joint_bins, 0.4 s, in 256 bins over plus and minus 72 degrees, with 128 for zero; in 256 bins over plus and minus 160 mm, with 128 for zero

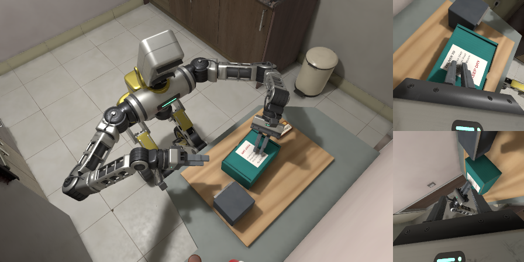R joints 83 60 -52 121 -86 44 114, 451 -90 186, 54 81 -24, -34 -6 -94, 60. L joints 92 46 -63 92 -75 78 -18, 516 128 102, 29 -61 -74, -91 -41 -2, 12. Torso joints 97. Base. Camera 779 -350 1025, -44 32 -84, 62 78 -3

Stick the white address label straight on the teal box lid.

128 128 128 128 128 128 128 140 127 131 128 132 126 126 128 29 128 128 128 128
